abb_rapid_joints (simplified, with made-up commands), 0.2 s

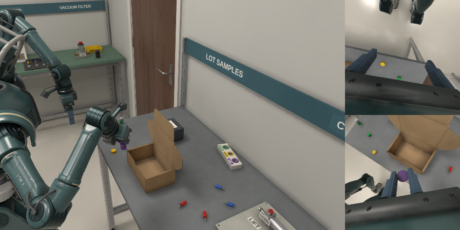R joints 29 67 9 117 -84 96 -9, 414 -335 269, 45 42 -79, 68 -73 0, 24. L joints 164 2 -135 124 -17 47 -124, 286 34 214, 0 0 -100, 0 100 0, 110. Torso joints 403. Base. Camera 161 -1159 864, 42 76 -50, 88 -48 2
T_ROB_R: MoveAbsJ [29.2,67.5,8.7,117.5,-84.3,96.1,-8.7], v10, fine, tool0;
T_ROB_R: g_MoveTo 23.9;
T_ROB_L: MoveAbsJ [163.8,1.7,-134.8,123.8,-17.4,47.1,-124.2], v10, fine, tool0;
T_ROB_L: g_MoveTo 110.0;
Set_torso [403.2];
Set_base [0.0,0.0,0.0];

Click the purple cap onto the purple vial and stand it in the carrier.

T_ROB_R: MoveAbsJ [29.0,67.5,8.9,117.5,-84.2,96.2,-8.7], v30, fine, tool0;
T_ROB_R: g_MoveTo 0.0;
T_ROB_L: MoveAbsJ [163.8,1.7,-134.8,123.8,-17.4,47.1,-124.1], v30, fine, tool0;
Set_base [-0.5,-8.7,0.6];
